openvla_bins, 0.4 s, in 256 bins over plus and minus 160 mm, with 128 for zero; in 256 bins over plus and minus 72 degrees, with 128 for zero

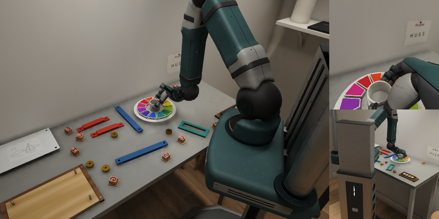R -40 -34 1081, -66 55 51, 13 -59 80, 47, tips 16 15 124, 21 77 125, 4 77 125. Base. Camera 672, 3 -80 -60

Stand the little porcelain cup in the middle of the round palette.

128 132 131 128 128 128 88 128 128 128 128 128 128 128 128 128 128 128 128
